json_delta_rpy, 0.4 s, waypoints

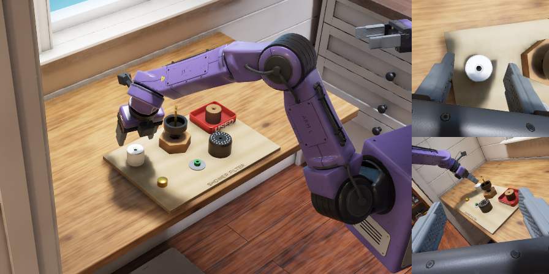R 447 -103 289, 35 93 -10, 89 -36 -26, 94. L 553 480 94, 43 -3 -90, -6 -100 0, 65. Base. Camera -666 1014 1095, 69 -41 -60, -48 -88 5

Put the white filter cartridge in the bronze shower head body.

{"right": {"position": {"x": -0.1, "y": -0.8, "z": 0.0}}, "left": {"position": {"x": 0.0, "y": -0.6, "z": -43.3}, "rotation": {"roll": 0.2, "pitch": -0.1, "yaw": 0.1}}, "base": {"forward": 0.1, "left": 0.0, "turn_left": 0.0}}
